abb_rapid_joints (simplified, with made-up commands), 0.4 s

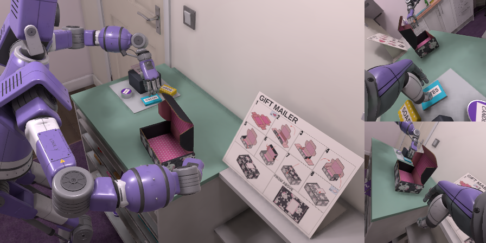R joints 53 80 -37 87 129 -57 -73, 464 -383 908, 11 17 -98, 52 83 20, 46, tips 15 16 124, 21 78 125, 4 77 126, -13 77 122. L joints 80 53 -59 86 101 -70 -62, 508 216 865, 0 0 -100, -12 99 0, 28, tips 15 -25 125, 21 -68 127, 4 -68 126, -12 -66 121. Torso joints 423. Base. Camera 152 -1115 1817, 28 72 -64, 93 -36 1
T_ROB_R: MoveAbsJ [52.7,80.4,-36.6,87.3,128.9,-56.8,-73.3], v10, fine, tool0;
T_ROB_R: g_MoveTo 46.1;
T_ROB_R: Set_thumb [14.6,16.4,124.4];
T_ROB_R: Set_index [20.7,77.6,125.2];
T_ROB_R: Set_middle [3.9,77.4,125.5];
T_ROB_R: Set_ring [-12.6,77.5,121.6];
T_ROB_L: MoveAbsJ [80.0,53.2,-58.6,85.8,101.4,-69.6,-62.5], v10, fine, tool0;
T_ROB_L: g_MoveTo 28.0;
T_ROB_L: Set_thumb [15.0,-24.8,124.7];
T_ROB_L: Set_index [21.1,-67.6,126.7];
T_ROB_L: Set_middle [4.1,-68.0,125.6];
T_ROB_L: Set_ring [-12.3,-65.9,121.1];
Set_torso [423.2];
Set_base [0.0,0.0,0.0];

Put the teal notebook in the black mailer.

T_ROB_R: g_MoveTo 46.0;
T_ROB_R: Set_thumb [14.6,16.2,124.3];
T_ROB_R: Set_index [20.7,77.2,125.6];
T_ROB_R: Set_middle [3.8,77.6,125.6];
T_ROB_R: Set_ring [-12.9,77.4,121.8];
T_ROB_L: MoveAbsJ [78.0,52.3,-58.8,83.9,100.8,-67.9,-64.3], v60, fine, tool0;
T_ROB_L: g_MoveTo 69.2;
T_ROB_L: Set_thumb [14.9,-4.5,124.7];
T_ROB_L: Set_index [21.1,-88.9,125.2];
T_ROB_L: Set_middle [4.1,-88.6,125.6];
T_ROB_L: Set_ring [-12.4,-89.6,121.1];
Set_base [-0.1,-0.2,0.0];
